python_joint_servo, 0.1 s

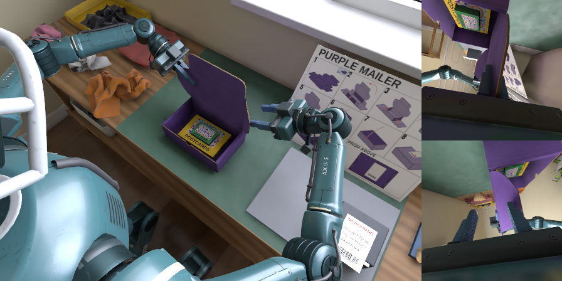R joints 58 31 -47 68 -70 78 -70, 562 -96 889, -3 86 -51, -100 -4 -1, 55. L joints 72 46 -78 73 137 -64 100, 552 147 889, 3 -87 -50, 100 3 1, 3. Torso joints 312. Base. Camera 147 -280 1480, 38 35 -85, 63 -78 -4
right.servo_j([1.008, 0.543, -0.819, 1.189, -1.221, 1.353, -1.228])
right.gripper.move(0.055)
left.servo_j([1.260, 0.808, -1.363, 1.273, 2.399, -1.113, 1.741])
left.gripper.move(0.003)
torso.move(0.312)
base.move(0.000, 0.000, 0.000)

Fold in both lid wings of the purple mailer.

right.servo_j([0.981, 0.541, -0.832, 1.281, -1.238, 1.297, -1.162])
left.servo_j([1.259, 0.813, -1.365, 1.285, 2.396, -1.092, 1.752])
left.gripper.move(0.000)
base.move(0.000, 0.000, -0.001)
